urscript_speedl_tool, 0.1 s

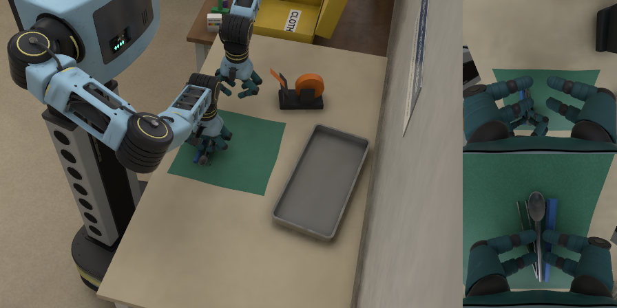R -67 1140 963, 0 100 1, -96 0 29, 6, tips 19 -12 108, 19 11 109, -19 11 108, -19 -11 108. L 11 1070 1096, 0 100 0, 96 0 -28, 16, tips 19 16 109, 19 -16 109, -19 -16 109, -19 17 109. Base. Camera 1145, 0 77 64, 100 0 0

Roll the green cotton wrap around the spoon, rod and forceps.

speedl(in_tool([-0.003, -0.001, -0.009, 0.00, 0.00, 0.00]), a=5) # right
rq_move(237) # right
set_thumb([0.000, -0.002, 0.010]) # right
set_index([0.000, 0.000, 0.000]) # right
set_middle([0.000, 0.005, 0.010]) # right
set_ring([0.000, -0.007, 0.011]) # right
speedl(in_tool([0.000, 0.000, 0.000, 0.00, 0.00, 0.00]), a=5) # left
rq_move(217) # left
set_thumb([0.000, 0.000, 0.000]) # left
set_index([0.000, 0.000, 0.000]) # left
set_middle([0.000, 0.000, 0.000]) # left
set_ring([0.000, 0.000, 0.000]) # left
set_base([0.000, 0.000, 0.00])
